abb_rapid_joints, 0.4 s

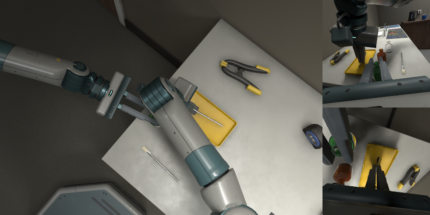R joints 79 3 -89 77 -122 99 -24, 694 10 25, 28 -29 -91, 96 15 24, 5. L joints 82 51 -115 106 26 19 -137, 599 74 69, 25 -93 -26, -97 -26 0, 19. Torso joints 648. Camera 501 -19 1005, 14 11 -99, 64 -77 0
T_ROB_R: MoveAbsJ [79.2,3.1,-89.2,76.7,-121.6,99.5,-24.3], vmax, fine, tool0;
T_ROB_R: g_MoveTo 4.7;
T_ROB_L: MoveAbsJ [82.0,50.7,-115.3,106.3,26.4,18.5,-137.3], vmax, fine, tool0;
T_ROB_L: g_MoveTo 19.2;
Set_torso [647.9];

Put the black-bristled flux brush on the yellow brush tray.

T_ROB_R: g_MoveTo 15.7;
T_ROB_L: g_MoveTo 0.3;
